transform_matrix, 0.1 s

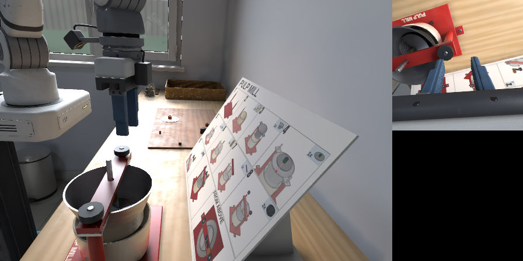R 441 -340 1055, 1 0 -100, 15 99 0, 39. Base. Camera 541 -743 1202, 7 93 -36, 100 -5 6
matrix: -0.989 0.151 0.008 0.441 0.151 0.989 0.003 -0.340 -0.007 0.004 -1.000 1.055; gripper: 0.039
base: 0.000 0.000 0.000

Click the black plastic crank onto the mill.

matrix: -1.000 -0.019 0.007 0.450 -0.019 1.000 0.004 -0.318 -0.007 0.004 -1.000 1.061
